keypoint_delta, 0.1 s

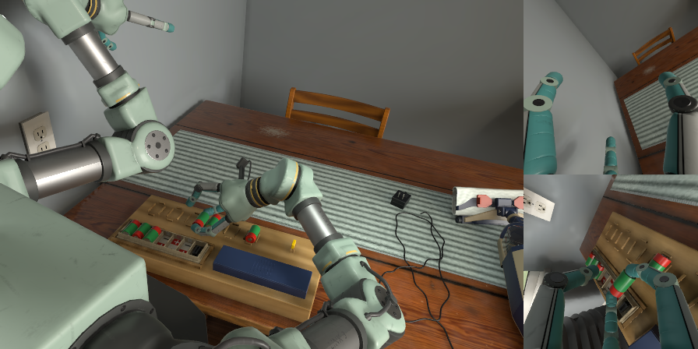R -89 559 684, -77 59 25, 56 81 -18, 46, tips 0 -28 147, 27 18 148, -28 17 148. L -252 201 876, 27 31 91, 94 10 -32, 142, tips 0 82 147, 71 -41 147, -71 -41 147. Camera 675, 5 55 84, 100 -9 0

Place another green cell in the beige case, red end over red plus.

R451502480508511499490487504t500500500i491497497m508497497 L500500500
